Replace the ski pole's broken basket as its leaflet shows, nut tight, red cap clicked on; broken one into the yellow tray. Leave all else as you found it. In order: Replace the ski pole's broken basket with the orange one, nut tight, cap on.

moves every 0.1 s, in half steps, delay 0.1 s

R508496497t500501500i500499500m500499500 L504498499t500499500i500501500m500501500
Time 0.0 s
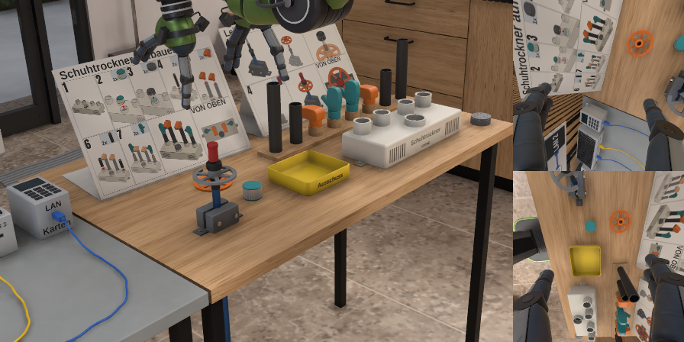C524 R494603614500600500427500568126t500425646i512574647m488574647e559521598 L447603600465588533564548440126t500575645i512426647m488426647e518552533

R509496497500488500500t500509500i500491500m500491500 L504498499500512500500t500491500i500509500m500509500
R509494497501470502500t500512500i500488500m500488500e484468497 L501498497500530500500t500488500i500512500m500512500
R511496496501442504500t500511499i500489499m500489499e485482488 L499498496500558500500t500489500i500511500m500511500
R509496497501416504500t500510499i500490499m500490499e490486478 L497498497500584500500t500489500i500511500m500511500
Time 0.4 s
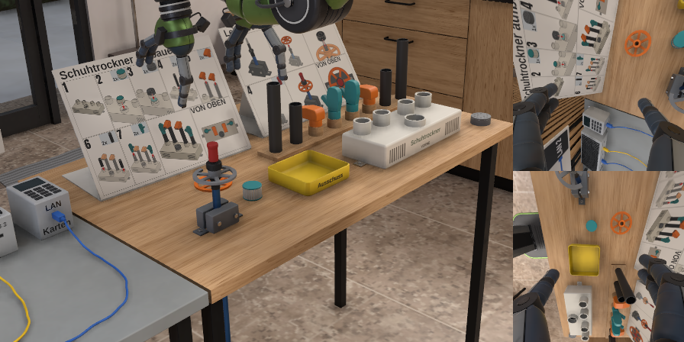C524 R494603614500600500420500561111t500435646i512563647m488563647e558518598 L447603600469588536558548434112t500565646i512436647m488436647e518552533

R511496496501398502500t500511500i500489500m500489500 L497498497500602500500t500489500i500511500m500511500
R509496497499388498500t500512500i500488500m500488500 L497496497500612500500t500489500i500511500m500511500
R510496499498384494500t500512500i500488500m500488500e495512468 L497498497498618501500t500489500i500511500m500511500
R510496499495382491500t500512500i500488500m500488500e507536466 L497496499498620501500t500489500i500511500m500511500
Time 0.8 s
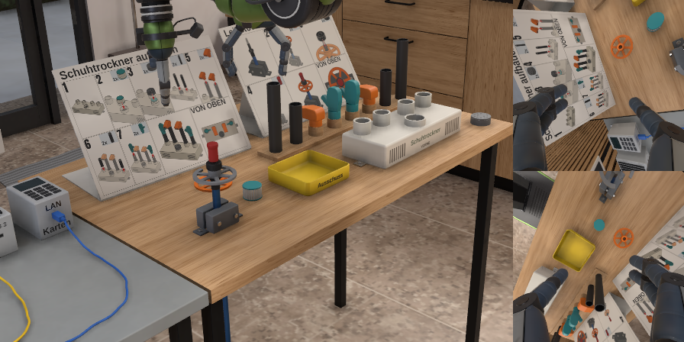C524 R494603614498600499400499505084t500449645i512550647m488550647e556517594 L446603600495588548511548413086t500552646i512449647m488449647e515550532

R511496500496394495500t500505500i500496500m500496500e529580468 L497498499498606501500t500495500i500505500m500505500
R511496500496414501500t500519498i500485499m500485499e549604470 L500496500500584500500t500489499i500508499m500508499
R513498500499434509500t500503500i500497500m500497500 L503496501501566502500t500497500i500503500m500503500
R511498500500442513500t500518497i500485498m500485498 L503496501501556502500t500496500i500504500m500504500
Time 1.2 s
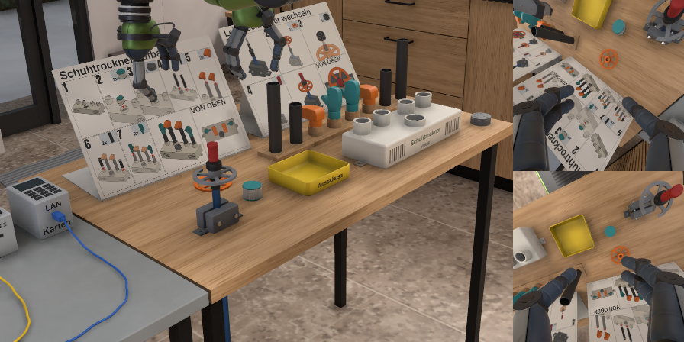C524 R494603614502600496414500448056t500464645i512537646m488537646e560529588 L445603600523588542460548422065t500541646i512459646m488459646e508542535

R508498499500440513500t500495500i500503500m500503500 L503498501501558502500t500482496i500515498m500515498
R506498500499422509500t500494501 L501496502500576500500t500499500i500501500m500501500
R510500503498404505500i500507501m500507501 L504500505499596503500t500504500
R524504508499396503500 L519502510496604508500
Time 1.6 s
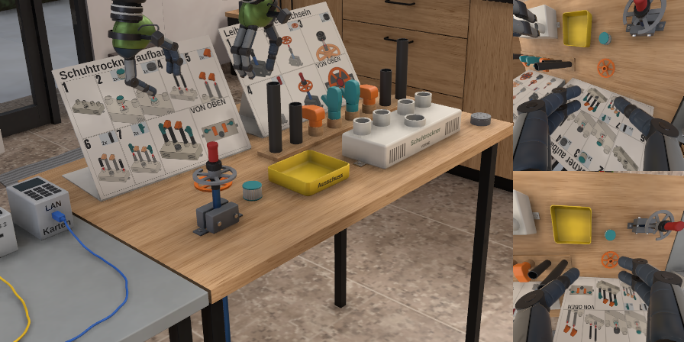C524 R495603614497600495442494419058t500462645i512537646m488537646e570544585 L445603600538588530432548444050t500533645i512466646m488466646e505537538

R546510516499398503500 L540510516496598512500
R576518524500416500500 L564518520494578519500
R599522528500436500500 L584522521496558525500
R614526529500452500500 L597526521497544529500
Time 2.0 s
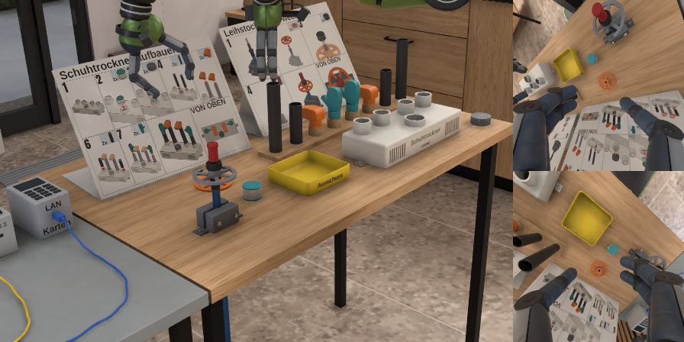C524 R502605617500600493495493400061t500460646i512539647m488539647e584557583 L452605603541591505410541487061t500540645i512461647m488461647e507534543

R617528531501460502500 L598528520499538528500
R614528529500466500500 L597530521501536527500
R606528528500470500500 L595530523503536527500
R585522523500476500500 L593530522505534526500
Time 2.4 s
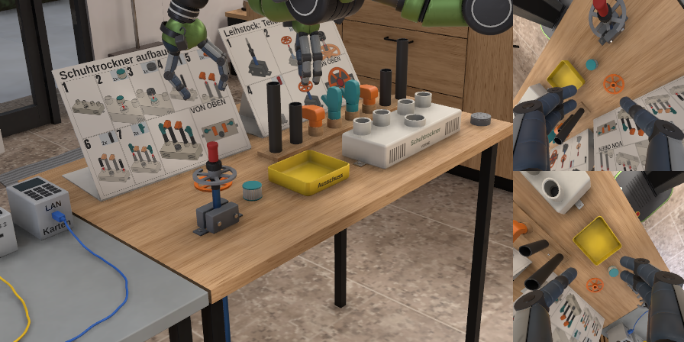C524 R522610623501600493518493402061t500460646i512539647m488539647e603568582 L468610606525597497404525509061t500540645i512461647m488461647e523551539

R561516516500482500500 L586528520507532525500
R535508509500488500500 L569522516505526521500
L550516510505518513500
L529508504503510508500
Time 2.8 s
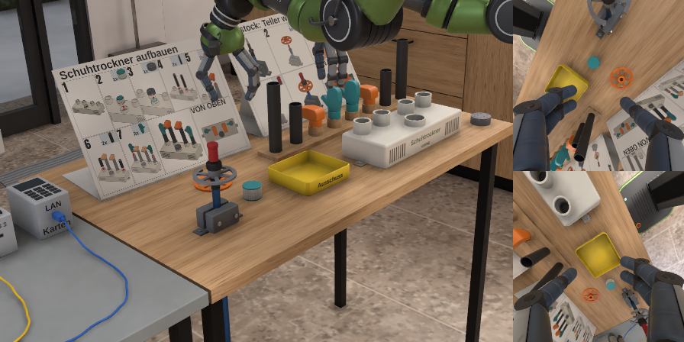C524 R532613626502600493529493405061t500460646i512539647m488539647e614573580 L481615610510599497404511527061t500540645i512461647m488461647e537561534

R501500497
hold
hold
hold
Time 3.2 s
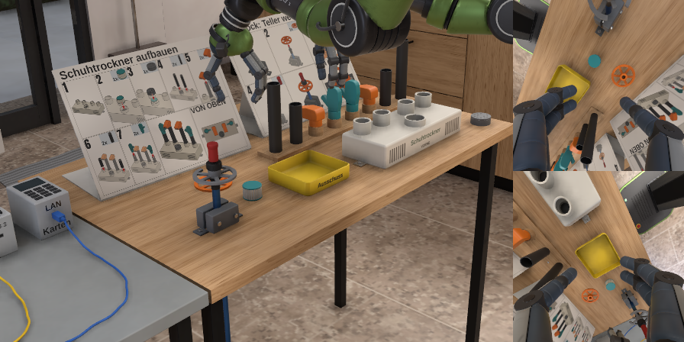C524 R532613626502600493529493405061t500460646i512539647m488539647e615573580 L483616611508600497405508530061t500540645i512461647m488461647e540563532

hold
hold
R503498497 L503498497
hold
L503498497
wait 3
B501501504
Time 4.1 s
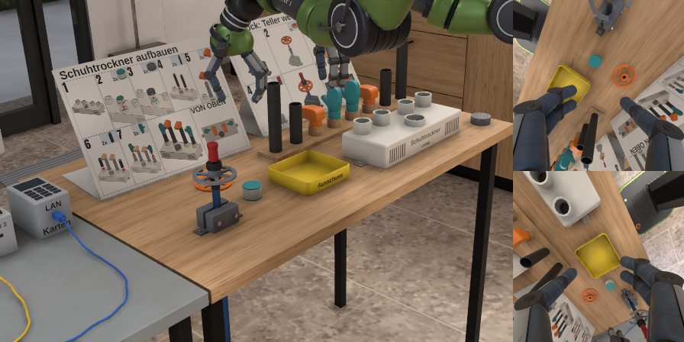C524 R532613626502600493529493405061t500460646i512539647m488539647e615573580 L484616611508600497405509530061t500540645i512461647m488461647e540563532

B504503516
B507506531
R497498497 B510509545
B512512556
